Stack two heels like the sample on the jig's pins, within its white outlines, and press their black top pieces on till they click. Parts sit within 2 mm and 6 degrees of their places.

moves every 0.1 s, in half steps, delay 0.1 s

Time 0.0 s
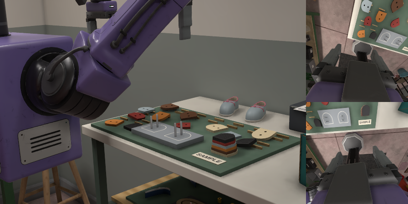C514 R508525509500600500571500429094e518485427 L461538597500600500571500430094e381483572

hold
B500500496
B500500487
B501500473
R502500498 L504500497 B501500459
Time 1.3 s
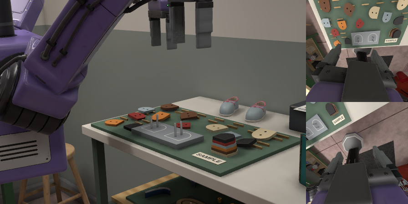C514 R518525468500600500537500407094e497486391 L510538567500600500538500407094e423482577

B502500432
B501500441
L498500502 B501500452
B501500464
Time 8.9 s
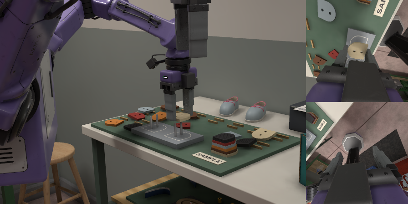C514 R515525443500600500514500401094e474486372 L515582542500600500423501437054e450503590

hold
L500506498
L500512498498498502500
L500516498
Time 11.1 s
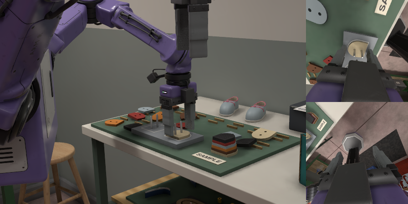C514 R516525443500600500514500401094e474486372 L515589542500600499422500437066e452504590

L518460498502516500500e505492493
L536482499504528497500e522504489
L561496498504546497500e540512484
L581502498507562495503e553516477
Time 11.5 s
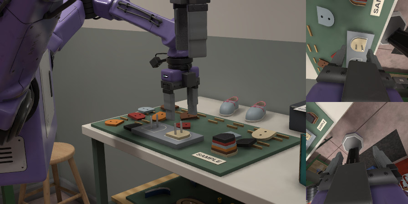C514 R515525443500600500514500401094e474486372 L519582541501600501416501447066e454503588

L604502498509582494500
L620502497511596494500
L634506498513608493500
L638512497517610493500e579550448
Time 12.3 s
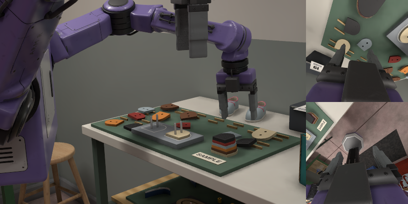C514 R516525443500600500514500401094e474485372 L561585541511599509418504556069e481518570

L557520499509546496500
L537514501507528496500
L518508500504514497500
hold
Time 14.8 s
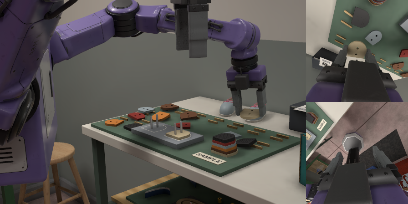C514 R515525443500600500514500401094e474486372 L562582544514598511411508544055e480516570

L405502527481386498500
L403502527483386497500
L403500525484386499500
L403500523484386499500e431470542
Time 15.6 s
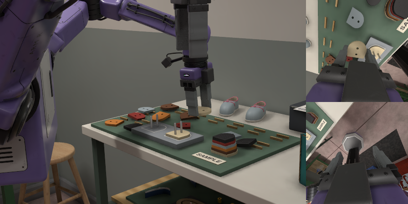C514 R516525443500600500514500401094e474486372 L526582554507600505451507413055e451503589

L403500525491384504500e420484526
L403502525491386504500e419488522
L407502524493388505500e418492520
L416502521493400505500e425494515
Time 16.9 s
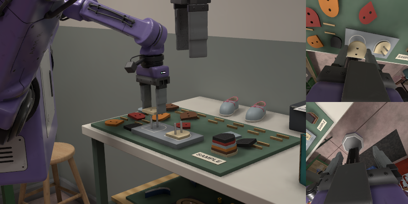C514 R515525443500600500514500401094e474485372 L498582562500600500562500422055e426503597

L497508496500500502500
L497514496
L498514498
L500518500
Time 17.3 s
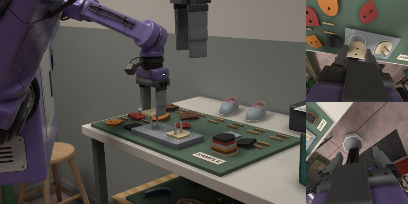C514 R515525443500600500514500401094e474485372 L498584561499600500562501422055e427502596

L500522500
L500532500
L500538500e511514506
L500538500e510518508
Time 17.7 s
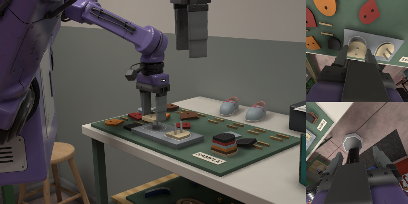C514 R515525443500600500514500401094e474485372 L498590561499600500562501422055e429504597

L500532500
L500520500
L498514500500500500512
hold
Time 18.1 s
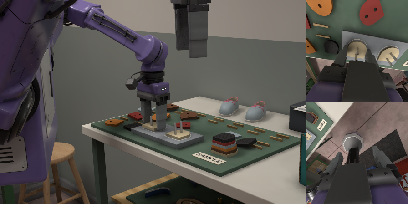C514 R515525443500600500514500401094e474485372 L498594561499600500562501422060e430506598

hold
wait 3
L500470498
L500442500
L502428502e473482495
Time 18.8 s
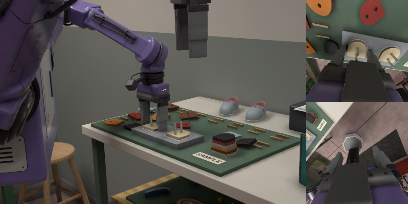C514 R516525443500600500514500401094e474485372 L498592561499600500562501422067e429504597

L501440506500502500500e476498501
L504464522e480526514
L509484543500504500500e480552524
L516498570500506500500e482580532
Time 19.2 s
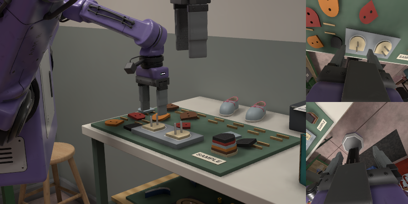C514 R515525443500600500514500401094e474485372 L498582563500600500562500421067e424507599

L521502594500508500500e480596533
L526500619500510500500e483604528
L527502637502510500500e487590519
L530506651502512500500e500562510
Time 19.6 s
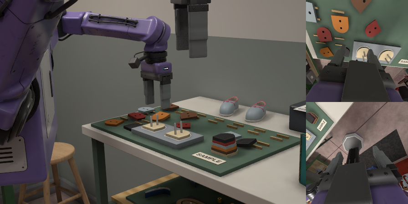C514 R515525443500600500514500401094e474485372 L502582581500600499557499418067e421525604

L531514657502512500500e511530504
L530520651502512500500
L529524639502510500500
L527524617504508499500
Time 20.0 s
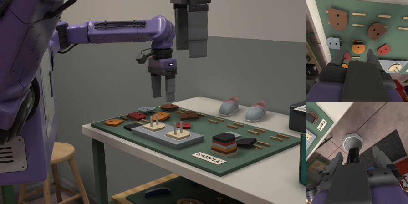C514 R515525443500600500514500401094e474486372 L507585608500600499551499414067e424527604

L523522593504508497500
L515516566
L510510543
L506504521502502500500
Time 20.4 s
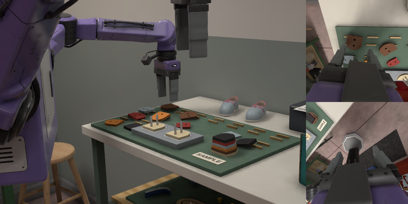C514 R516525443500600500514500401094e474486372 L510589624500600500548499412067e430524603

L504502507
hold
hold
hold
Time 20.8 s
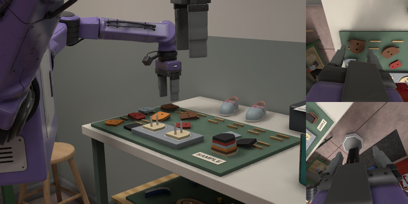C514 R516525443500600500514500401094e474485372 L511589626500600500547500412067e431523603

L500512498500496500500
L500524498500494500500
L500536498
L500538500
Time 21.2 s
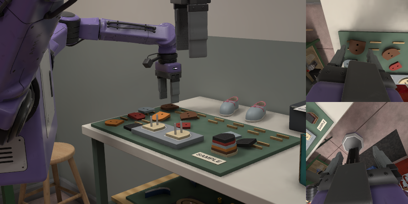C514 R515525443500600500514500401094e474485372 L511592625500600500549500413067e431524603

L500530500
L500522500
hold
L500504498500498500475
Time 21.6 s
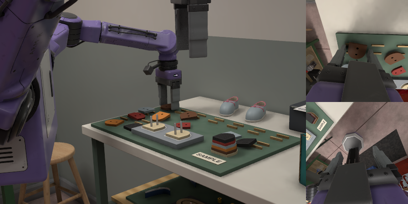C514 R515525443500600500514500401094e474485372 L511597626500600500549500413067e432524603

hold
L500500500500500500500
hold
L500496500
L498482492500508500500
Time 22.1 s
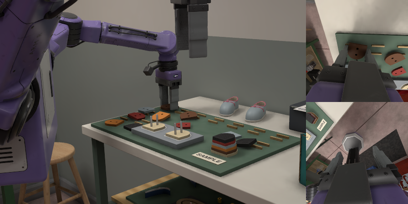C514 R515525443500600500514500401094e474485372 L511597625500600500550500413053e432524603

L500462482500518500500
L501438465500534500500
L502424449500552500500
L502436426500574500500
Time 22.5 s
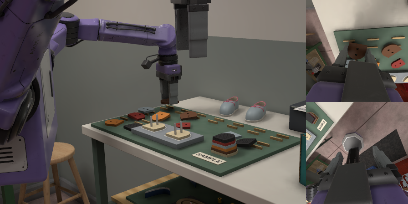C514 R515525443500600500514500401094e474485372 L511588620501600500533500406053e429523603

L502456408500592502500
L504482395500604502500
L505492391500612502500e500500500
L505500389498614500500e510504500
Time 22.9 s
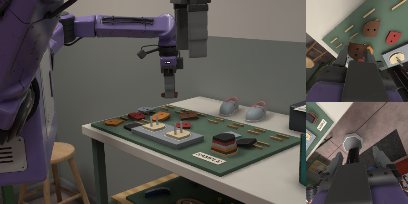C514 R515525443500600500514500401094e474485372 L512582603500600501472501404053e428523603

L502500387498614500500
L504500387498614500500
L504500387500614500500
L504500387500616500500
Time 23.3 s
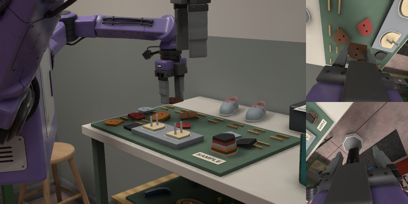C514 R515525443500600500514500401094e474485372 L513582583500600501416501446053e431521603

L504500387498614500500
L504500387498614500500
L504500387498614500500e551480482
L503500389500612500500e553484479
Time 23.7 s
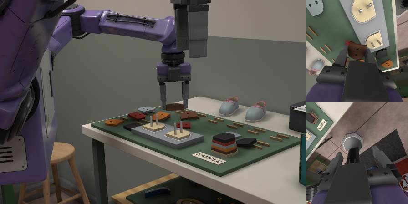C514 R515525443500600500514500401094e474485372 L513582562500600501401500515053e439516600

L504500395500606500500e557488477
L503500410498590500500
L504500428498572500500
L502500451498550500500
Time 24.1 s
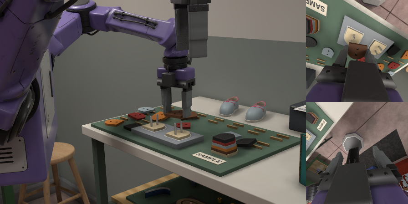C514 R516525443500600500514500401094e474485372 L514582545500600501426499568053e448514596

L502500469498534500500
L501498484
hold
hold
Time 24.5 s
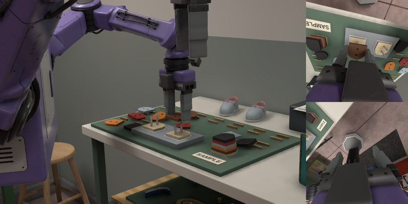C514 R515525443500600500514500401094e474486372 L514582541500600500438500578053e451513594

hold
L498506502502500498500
L498512502
L498516502
L500516500
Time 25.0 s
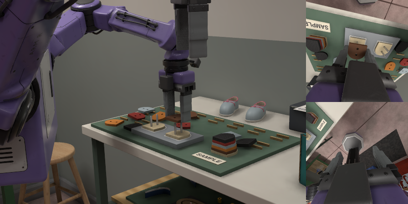C514 R515525443500600500514500401094e474486372 L514584541500600500438500578053e451514595

L500518500
L500522500
L500530500
L500536500
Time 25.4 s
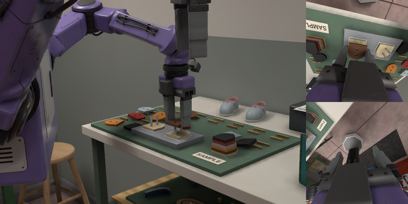C514 R515525443500600500514500401094e474486372 L514588541501600500438500578053e452515595

L500532500
L500520500
L500512500
L500508500500500500512
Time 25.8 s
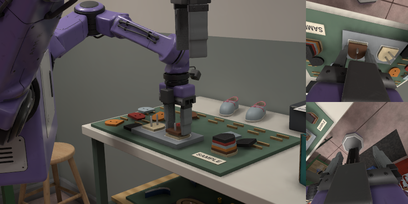C514 R516525443500600500514500401094e474486372 L514592541500600500438500578053e453516595

hold
hold
hold
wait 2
L500484500
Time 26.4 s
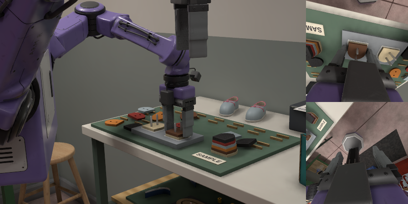C514 R515525443500600500514500401094e474486372 L514593541500600500438500578065e453517595

L500468500e493498504
L500448500e488490502
L498442502
L503452514500494500500
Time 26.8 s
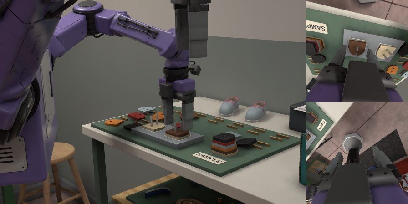C514 R515525443500600500514500401094e474486372 L514586541501600500438500578065e451515595

L506472531502486500500
L513490565504470497500
L517500595503456495503
L523506628502440491500
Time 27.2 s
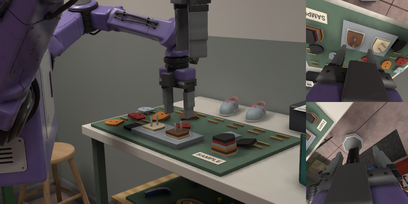C514 R516525443500600500514500401094e474486372 L515582548502600502429500570065e448514596

L525514648504432489500
L529520657504426487500e454538523
L529524657504426487500e463538520
L527526646504432489500
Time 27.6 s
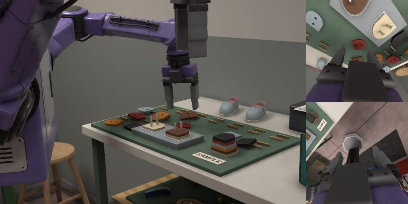C514 R515525443500600500514500401094e474486372 L521585578508600505405506529068e437521601

L523526628502440489500
L516522593502456491500
L510514561501470494500
L506506529
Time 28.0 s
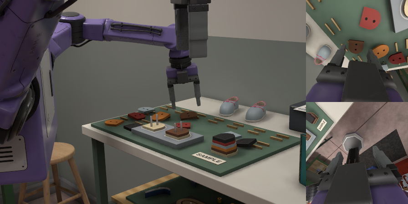C514 R515525443500600500514500401094e474485372 L524589597511599508401511499068e436524602

L502502512502494498500
hold
hold
hold
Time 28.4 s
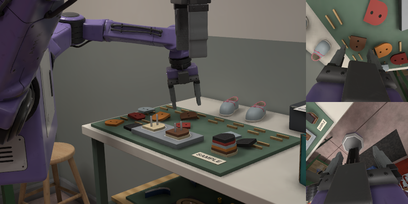C514 R515525443500600500514500401094e474485372 L524589598511599509401512497068e435524602

L502512500
L504524499
L504534501
L504536501
L505530503
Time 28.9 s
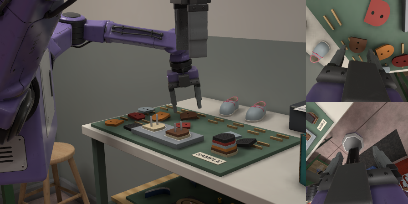C514 R515525443500600500514500401094e474485372 L525594598511599509401512497068e437524602

L502522502
hold
L500504500500500500475
hold
